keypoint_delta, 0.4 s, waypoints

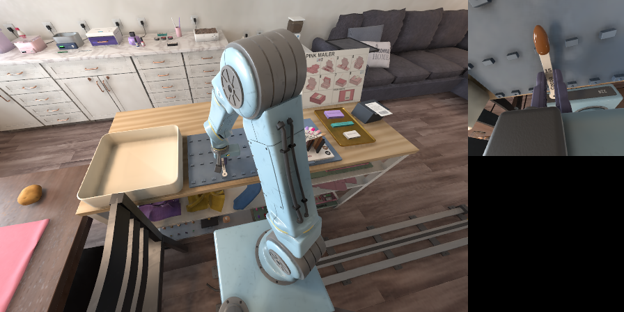R -54 561 411, 0 100 0, 98 0 19, 11. Camera 608, 0 78 62, 100 0 0

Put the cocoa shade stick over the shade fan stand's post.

R619448528511501512489500490
